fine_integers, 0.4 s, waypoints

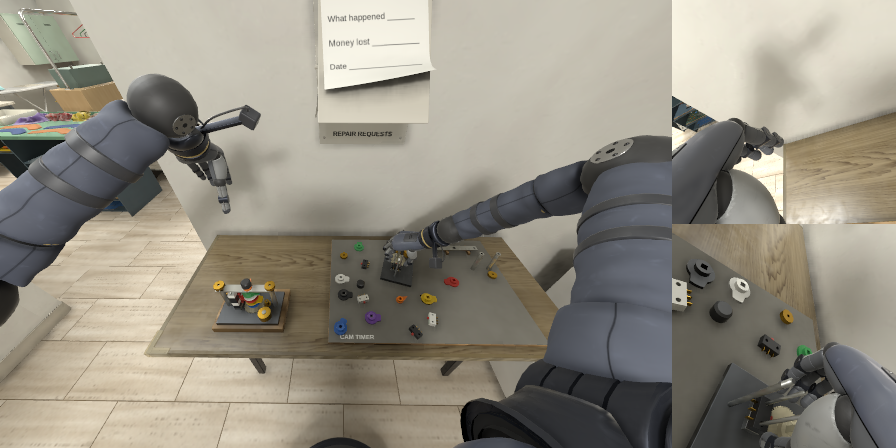R 520 -399 930, 13 -9 -99, 71 71 3, 39, tips 15 20 124, 21 74 126, 4 73 125, -13 74 122, -27 77 110. L 609 50 1243, 0 0 -100, -100 0 0, 96, tips 15 12 123, 21 -106 124, 4 -106 125, -13 -107 122, -28 -104 102. Base. Camera 130 -30 1510, 71 -27 -65, -35 -94 0
51984,-39863,92974,11496,27588,-493,3861,1515,2025,12430,2079,7433,12580,392,7339,12497,-1253,7428,12171,-2734,7669,10961,60945,5042,124253,22221,-22198,-19,9600,1502,1198,12309,2111,-10564,12424,398,-10618,12530,-1255,-10691,12154,-2815,-10436,10223,0,0,0

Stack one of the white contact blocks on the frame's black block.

51986,-39784,101464,11486,27603,-501,3810,1500,2038,12430,2076,7440,12577,396,7347,12493,-1250,7436,12167,-2729,7689,10960,60907,5078,124273,22219,-22200,-14,9600,1501,1196,12309,2111,-10564,12424,398,-10617,12530,-1256,-10692,12153,-2816,-10435,10223,-4,-2,1
